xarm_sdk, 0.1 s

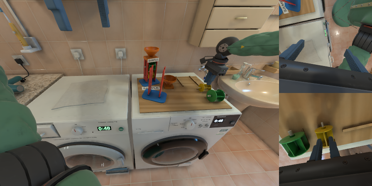R 781 -193 931, 3 1 -100, 91 41 3, 18. L 345 233 1241, 0 0 -100, -100 -1 0, 110. Head 21 37. Camera 140 32 1244, 74 28 -61, 36 -93 0
right.set_servo_cartesian([780.9, -193.3, 931.2, 178.3, 0.0, 114.5])
right.set_gripper_position(143)
left.set_servo_cartesian([345.0, 232.7, 1240.7, -179.9, -0.1, -89.3])
left.set_gripper_position(849)
head.move(20.9, 37.4)

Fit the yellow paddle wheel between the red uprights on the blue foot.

right.set_servo_cartesian([781.0, -193.0, 916.8, 177.8, 0.0, 114.6])
left.set_servo_cartesian([345.3, 232.4, 1240.6, -179.9, -0.1, -89.3])
